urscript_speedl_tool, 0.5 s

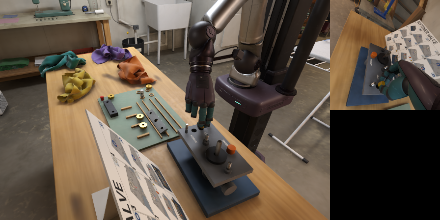R 114 368 449, -1 100 0, -4 0 -100, 7, tips 15 36 124, 24 59 126, 6 57 125, -10 42 58, -22 41 52. Base. Camera 492, 1 59 80, 100 -1 0

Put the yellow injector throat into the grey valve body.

speedl(in_tool([-0.002, -0.005, 0.022, -0.02, 0.03, 0.00]), a=5)
rq_move(255)
set_thumb([0.000, 0.000, 0.000])
set_index([0.000, 0.000, 0.000])
set_middle([0.000, 0.000, 0.000])
set_ring([0.000, 0.000, 0.000])
set_little([0.000, 0.000, 0.000])
set_base([0.000, 0.000, 0.000])
